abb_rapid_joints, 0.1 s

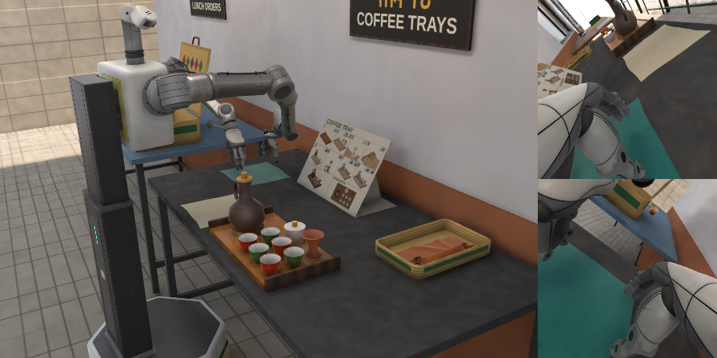R joints 89 22 -126 70 4 19 87, 647 83 66, 0 2 -100, 12 99 2, 78, tips 11 4 134, 26 98 135, 7 98 135, -11 43 71. L joints 70 56 -103 100 -55 29 107, 482 112 67, 0 -1 -100, 13 99 -1, 79, tips 11 -3 134, 26 -99 135, 7 -98 136, -11 -43 71. Torso joints 784. Base. Camera -568 -1825 828, 50 79 -36, 84 -55 -4
T_ROB_R: MoveAbsJ [88.8,22.1,-126.1,69.6,4.5,19.4,87.4], vmax, fine, tool0;
T_ROB_R: g_MoveTo 78.5;
T_ROB_R: Set_thumb [10.9,3.6,134.1];
T_ROB_R: Set_index [25.8,98.2,135.4];
T_ROB_R: Set_middle [6.8,98.3,135.0];
T_ROB_R: Set_ring [-10.8,43.4,71.3];
T_ROB_L: MoveAbsJ [69.9,56.4,-102.9,99.6,-55.4,28.7,107.3], vmax, fine, tool0;
T_ROB_L: g_MoveTo 78.9;
T_ROB_L: Set_thumb [10.9,-3.5,134.1];
T_ROB_L: Set_index [25.6,-98.7,135.3];
T_ROB_L: Set_middle [6.7,-98.5,135.6];
T_ROB_L: Set_ring [-10.6,-43.5,70.9];
Set_torso [783.7];
Set_base [0.0,0.0,0.0];

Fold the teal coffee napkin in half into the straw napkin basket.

T_ROB_R: MoveAbsJ [85.1,20.3,-125.5,66.0,4.4,19.0,85.3], vmax, fine, tool0;
T_ROB_R: g_MoveTo 78.1;
T_ROB_R: Set_thumb [10.7,4.0,134.2];
T_ROB_R: Set_index [25.8,97.9,135.3];
T_ROB_R: Set_middle [6.8,98.1,135.0];
T_ROB_R: Set_ring [-10.8,43.6,71.3];
T_ROB_L: MoveAbsJ [66.6,54.6,-102.8,96.6,-55.4,27.7,104.5], vmax, fine, tool0;
T_ROB_L: Set_thumb [10.7,-3.5,134.0];
T_ROB_L: Set_index [25.5,-98.8,135.2];
T_ROB_L: Set_middle [6.7,-98.6,135.6];
T_ROB_L: Set_ring [-10.6,-43.5,71.0];
Set_base [0.0,-0.1,0.0];
